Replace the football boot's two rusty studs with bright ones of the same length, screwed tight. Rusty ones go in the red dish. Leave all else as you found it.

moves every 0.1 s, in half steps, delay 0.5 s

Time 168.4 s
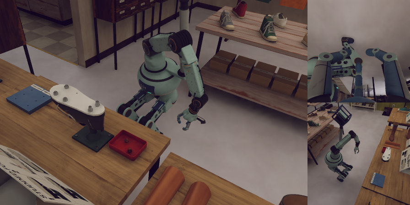C538 R570774546477595522421496439041t500471646i524514646m475514646e551639555

R483596575520464497500
R477600573518472497500
R468602559510484496500
R460604547
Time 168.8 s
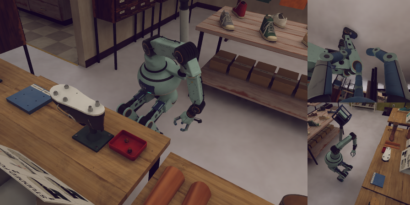C538 R568791563471591529443507418043t500470647i526515647m474515647e558651553

R459604541500498498500
R459600539
R465586533
R469574529
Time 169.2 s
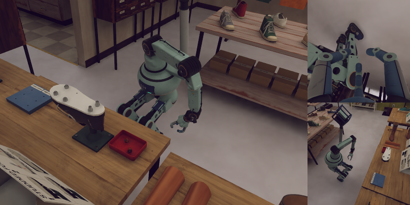C538 R565812580464587535467523409044t500470646i526515647m474515647e566673553

R475560523
R481548517
R488534514498500500500
R492520508
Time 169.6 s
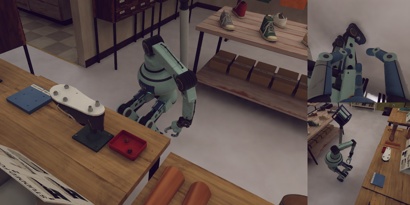C538 R556834590464586536470525408044t500470646i526515647m474515647e564695554

R496508502
hold
hold
hold
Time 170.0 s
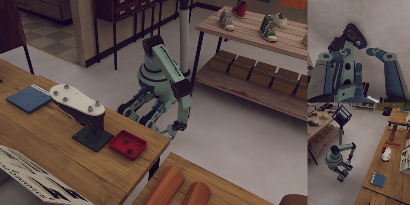C538 R550848595464586536470525408044t500470646i526515647m474515647e560709556

hold
hold
hold
hold
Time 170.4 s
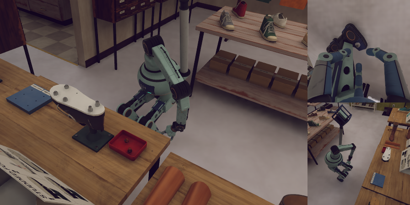C538 R549851596464587535469525408044t500470646i526515647m474515647e559712556

hold
hold
hold
hold
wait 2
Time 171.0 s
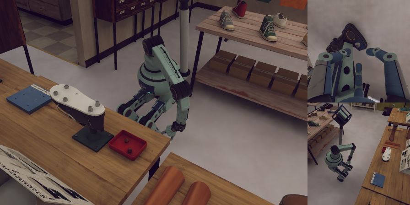C538 R549851596464587535470525408044t500470646i526515647m474515647e559712556

hold
hold
hold
hold
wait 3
